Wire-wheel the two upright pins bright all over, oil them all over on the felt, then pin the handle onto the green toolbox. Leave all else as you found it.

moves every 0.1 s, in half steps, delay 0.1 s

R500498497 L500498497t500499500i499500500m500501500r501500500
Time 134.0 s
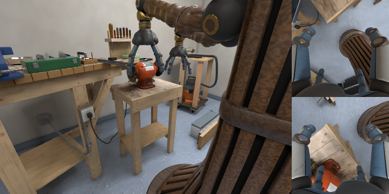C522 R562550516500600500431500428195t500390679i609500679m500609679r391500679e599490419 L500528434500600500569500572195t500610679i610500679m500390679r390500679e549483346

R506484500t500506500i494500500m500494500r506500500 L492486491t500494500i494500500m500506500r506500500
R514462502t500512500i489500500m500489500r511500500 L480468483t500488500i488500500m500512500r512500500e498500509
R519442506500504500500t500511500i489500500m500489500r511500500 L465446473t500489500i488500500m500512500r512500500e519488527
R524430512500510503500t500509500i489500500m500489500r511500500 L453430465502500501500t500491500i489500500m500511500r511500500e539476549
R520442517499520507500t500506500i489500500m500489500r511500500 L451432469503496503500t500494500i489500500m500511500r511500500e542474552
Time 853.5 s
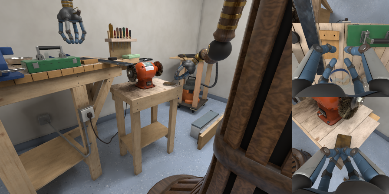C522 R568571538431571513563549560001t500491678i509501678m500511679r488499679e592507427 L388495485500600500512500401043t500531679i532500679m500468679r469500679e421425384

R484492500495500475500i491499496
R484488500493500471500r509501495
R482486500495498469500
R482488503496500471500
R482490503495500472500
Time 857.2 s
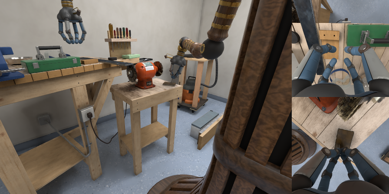C522 R561568538475597504580518557000t500492679i508501679m499512679r487499679e585506431 L388495485500600500512500401043t500531679i532500679m500468679r469500679e421425384

R517494496506500526500t499505497i493501496
R512494495505500522500t499506496i492501495m499486492r512501493
R508494496503500515500t499505497i493501496m499488493r511501494
R503496497501500508500t499505497
Rt499505497i494501496
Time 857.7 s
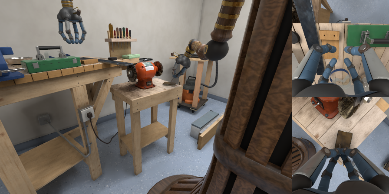C522 R564566538454589508575533558001t500492678i508501679m499512679r488499679e589507427 L388495485500600500512500401043t500531679i532500679m500468679r469500679e421425384

Rt499505497
Rt499506497
R501496498t499506497
R505488497t499506497r510502494
R508478494503498500500t499506497
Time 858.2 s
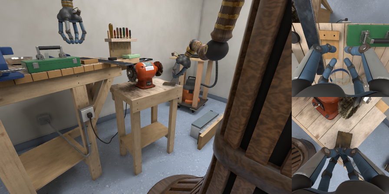C522 R564566538454588508574533558001t500491679i508501679m499512679r488498679e589507428 L388495485500600500512500401043t500531679i532500679m500468679r469500679e421425384

R497462485509488502500t499506497
R481446473517474501500t499505497r510502495
R451436456534454500500t499506496i493500496r511502494
R423430440548434499500t499507496i492500496m499486492r512502494
R408430432557426498500t499508496i491501495m499485491r513502493
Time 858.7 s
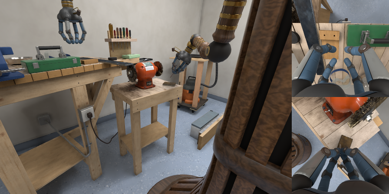C522 R560555533452587512561523576000t500492678i508501679m499512679r488499679e589509420 L388495485500600500512500401043t500531679i532500679m500468679r469500679e421425384

R406432431559426498500t499508496i490501495
R406436431559426495500t498508496
R405438432561426494500t498508495r512502493
R405442432565428492500t498508495m498484491
R405446432566432490500t498508495
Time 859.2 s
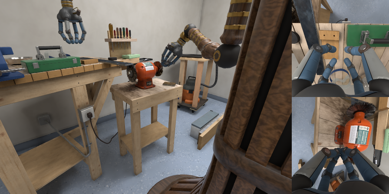C522 R534536515444580522495470595000t500492679i508501679m499512679r488499679e590512401 L388495484500600500512500401043t500531679i532500679m500468679r469500679e421425385

R405448430566434488500t498507496
R406450431567434486500t498507496m499484491
R408454432568436485500t498507496
R408458432570440483500t498507496i491501495
R408460432572442480500t498507496e510496469
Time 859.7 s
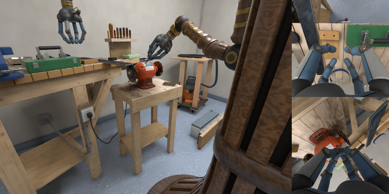C522 R507522497436570533441429538000t500492678i508501679m499512680r488499679e594511386 L388495484500600500512500401043t500531679i532500679m500468679r469500679e421425385

R408464432573444478500t498507496
R410466434573446476500t498507496
R408468432575448474500t498507496
R410472434575450474500t498507496
R410476434576452473500t498507496
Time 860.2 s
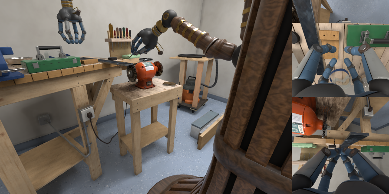C522 R481512479431559542428450453000t500492678i508501679m499512680r488499679e598511380 L388495484500600500512500401043t500531679i532500679m500468679r469500679e421425385

R408478432577454471500t498507496
R408482432577458468500t498507496
R410486434578460467500t498507496i492501495
R410486434579462465500t498507496
R410490434579464465500t498507496m498484490
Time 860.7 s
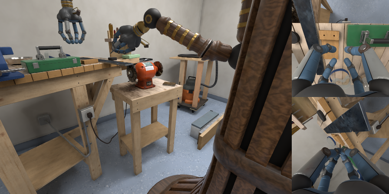C522 R455506461427546551454523414000t500492678i508501679m499512680r488499679e595511386 L388495484500600500512500401043t500531679i532500679m500468679r469500679e421425385

R410494434579468462500t498507496
R410498434579470460500t498507496
R408498435579472460500t498507496
R410502436579474460500t498507496
R411506435580478458500t498507496
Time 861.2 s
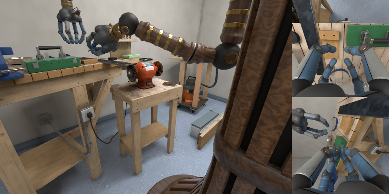C522 R428504443425532558500588452000t500492678i508501679m499512679r488499679e581511395 L388495484500600500512500401043t500531679i532500679m500468679r469500679e421425385

R411508435580480455500t498507496r512503493
R411510438579482454500t498507496
R413514445573486457500t498507496
R418518454566490462500t498507496
R430522480545494472500t498507496
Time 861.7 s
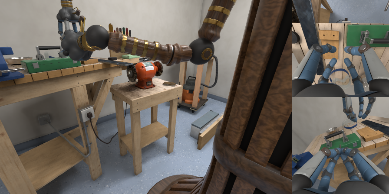C522 R402507425425517564543586528000t500492678i508501679m499512679r488499679e557506402 L388495484500600500512500401043t500531679i532500679m500468679r469500679e421425385

R444524507523496485500t498507496m498483490
R462520520t498507496i492501496
R478514520498498499500t498507496
R494506513t498507496
Rt498507496
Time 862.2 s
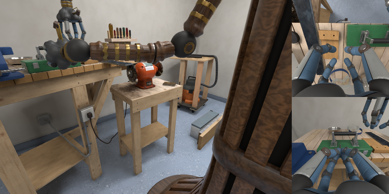C522 R387512425425511565553570549000t500492678i508501679m499512679r488499679e541500406 L388495484500600500512500401043t500531679i532500679m500468679r469500679e421425384

R504498501t498507496
Rt498507496
Rt498507496
Rt498507496
R504498501t498507496
Rt498507496
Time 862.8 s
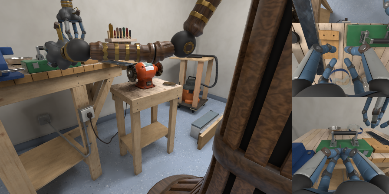C522 R387512426425512565553570548000t500492678i508501679m499512679r488499679e541500406 L388495484500600500512500401043t500531679i532500679m500468679r469500679e421425384

R506498500t498507496
Rt498507496
Rt498507496
Rt498507496
R501498498t498507496
R497498495t498507496
R491498489500498500500t498507496
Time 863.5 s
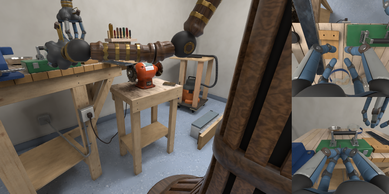C522 R387513426425512565553570548000t500492678i508501679m499512679r488499679e541500406 L388495484500600500512500401043t500531679i532500679m500468679r469500679e421425384

R485498484502496501500t498507496
R483498480502496501500t498507496
R481498479500496500500t498507496
R485498484t498507496
Rt498507496
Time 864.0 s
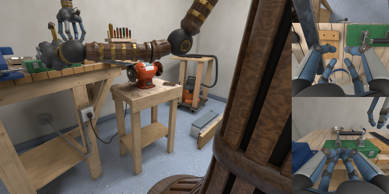C522 R382513422423511563551570550000t500492678i508501679m499512679r488499679e537498406 L388495484500600500512500401043t500531679i532500679m500468679r469500679e421425384

R504500498t498507496
Rt498507496
Rt498507496
Rt498507496
Rt498507496
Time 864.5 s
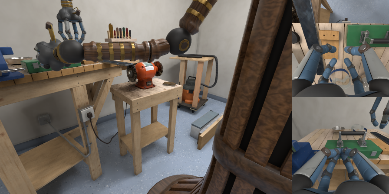C522 R381513421423512562551570550000t500492678i508501679m499512679r488499679e536497405 L388495484500600500512500401043t500531679i532500679m500468679r469500679e421425384

R502496501t498507496
R500496503t498507496
R499496504t498507496
R497498503t498507496
R497498503t498507496
R499496504t498507496
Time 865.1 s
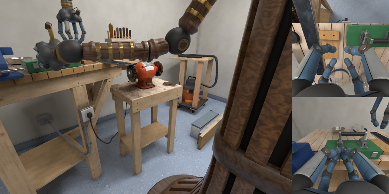C522 R380513421423512562551570550000t500492678i508501679m499512679r488499679e535497406 L388495484500600500512500401043t500531679i532500679m500468679r469500679e421425384

R499496504t498507496
R499496504t498507496r512503494
Rt498507496
Rt498507496
Rt498507496
Rt498507496
Rt498507496
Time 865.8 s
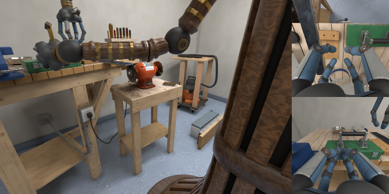C522 R380513421423512562551570550000t500492678i508501679m499512679r488499679e535496406 L388495484500600500512500401043t500531679i532500679m500468679r469500679e421425385

Rt498507496
R502496504t498507496
R503496503t498507496
R504496501t498507496r512503493
R506496500t498507496
Rt498507496
R504496498t498507496
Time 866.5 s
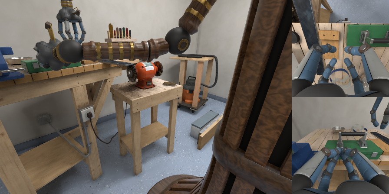C522 R380513422423512562551570550000t500492678i508501679m499512679r488499679e535497406 L388495484500600500512500401043t500531679i532500679m500468679r469500679e421425385

Rt498507496
Rt498507496
Rt498507496
Rt498507496
Rt498507496
Rt498506496
R502498501t498506496
Rt498507496
Rt498507496
Rt498507496
Rt498507496
Rt498507496
Rt498507496
Rt498507496
Rt498507496
Rt498507496
R503498503t498507496
Rt498507496
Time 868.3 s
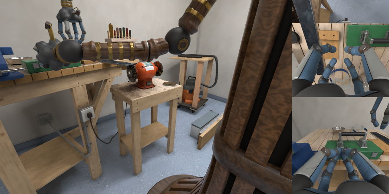C522 R380512421423512562551570550000t500492678i508501679m499511679r488499679e535496406 L388495484500600500512500401043t500531679i532500679m500468679r469500679e421425384

R502498501t498507496
Rt498507496
Rt498507496
Rt498507496
Rt498507496
Rt498507497i493502496
Rt498507497
Rt498507496
Rt498507496
